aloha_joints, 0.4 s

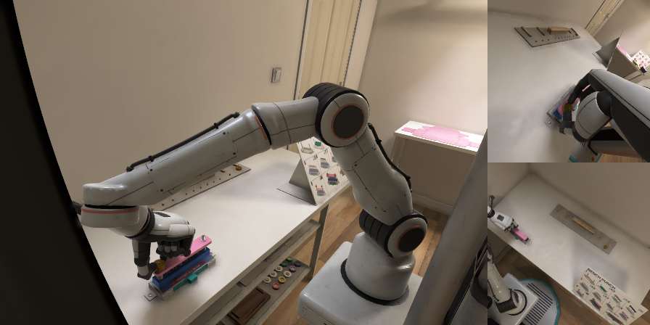R joints -57 33 83 -62 108 103, 456 394 878, 1 1 -100, 28 -96 0, 9, tips 24 44 155, 25 86 156, 9 64 89, -14 60 80, -31 60 72. Torso joints 423. Base. Camera -19 693 1406, 57 -71 -41, -76 -65 7
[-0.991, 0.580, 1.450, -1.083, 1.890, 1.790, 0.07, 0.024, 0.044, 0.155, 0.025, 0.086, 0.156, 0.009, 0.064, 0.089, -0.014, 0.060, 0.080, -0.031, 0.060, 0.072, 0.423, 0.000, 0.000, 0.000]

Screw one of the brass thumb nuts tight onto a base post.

[-0.898, 0.760, 1.157, -1.059, 2.315, 1.961, 0.00, 0.026, 0.055, 0.150, 0.027, 0.076, 0.152, 0.009, 0.064, 0.089, -0.015, 0.060, 0.081, -0.031, 0.060, 0.072, 0.423, 0.000, 0.000, 0.000]
